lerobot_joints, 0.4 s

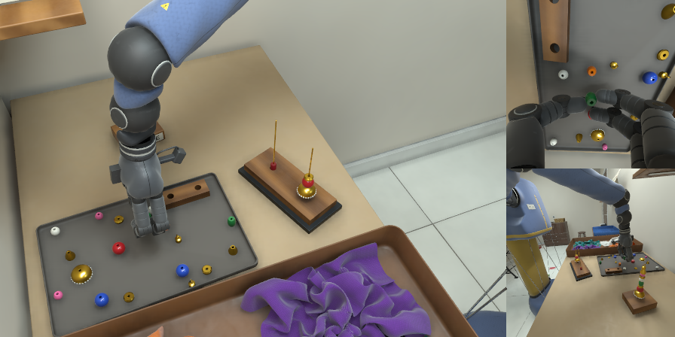R joints 98 32 -118 78 -59 10 28, 941 -242 52, 11 10 -99, -34 94 6, 7, tips 0 -17 158, 15 16 160, -15 9 159. Torso joints 705. Base. Camera 807 324 820, -9 -66 -75, -99 13 1
{"j1.pos": 97.8, "j2.pos": 31.9, "j3.pos": -117.9, "j4.pos": 77.9, "j5.pos": -59.0, "j6.pos": 10.2, "j7.pos": 28.4, "grip.pos": 5, "thumb_x.pos": 0.0, "thumb_y.pos": -16.7, "thumb_z.pos": 158.5, "index_x.pos": 15.2, "index_y.pos": 16.3, "index_z.pos": 159.9, "middle_x.pos": -15.2, "middle_y.pos": 9.2, "middle_z.pos": 159.3, "t1.pos": 704.9, "forward.pos": 0.0, "left.pos": 0.0, "turn_left.pos": 0.0}

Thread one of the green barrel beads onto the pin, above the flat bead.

{"j1.pos": 101.4, "j2.pos": 36.6, "j3.pos": -116.3, "j4.pos": 90.7, "j5.pos": -62.0, "j6.pos": 8.1, "j7.pos": 29.7, "grip.pos": 3, "thumb_x.pos": 0.0, "thumb_y.pos": -15.7, "thumb_z.pos": 158.0, "index_x.pos": 15.2, "index_y.pos": 13.6, "index_z.pos": 158.9, "middle_x.pos": -15.2, "middle_y.pos": 9.2, "middle_z.pos": 159.2, "t1.pos": 704.2, "forward.pos": 0.0, "left.pos": 0.0, "turn_left.pos": 0.0}
